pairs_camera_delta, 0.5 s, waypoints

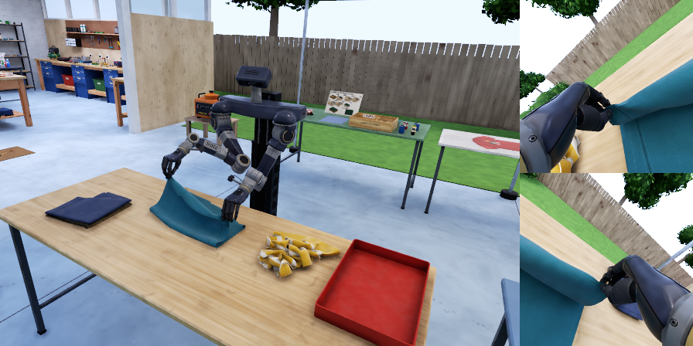R -459 12 1694, -25 97 1, -45 -11 -89, 0, tips 17 48 121, 21 60 127, 3 54 125, -12 48 122, -27 50 109. L -144 199 1460, -25 97 1, 45 10 89, 0, tips 19 -49 120, 22 -62 127, 3 -50 123, -12 -49 122, -28 -51 109. Base. Camera 1627, 4 -93 -37

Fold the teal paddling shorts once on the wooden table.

R: position x=+20 y=+27 z=+49 rotation rx=-2.7 ry=-0.7 rz=+1.2 thumb thumb_x=+5 thumb_y=+32 thumb_z=-21 index index_x=-2 index_y=-30 index_z=-14 middle middle_x=+2 middle_y=-11 middle_z=-6 ring ring_x=+0 ring_y=+0 ring_z=+0 little little_x=+0 little_y=+0 little_z=+0 | L: position x=+12 y=+14 z=+26 rotation rx=-2.9 ry=-0.7 rz=+1.5 thumb thumb_x=+3 thumb_y=-31 thumb_z=-21 index index_x=-3 index_y=+33 index_z=-15 middle middle_x=+1 middle_y=+5 middle_z=-4 ring ring_x=+0 ring_y=+0 ring_z=+0 little little_x=+0 little_y=+0 little_z=+0 | base forward=+0 left=+0 turn_left=+0.0
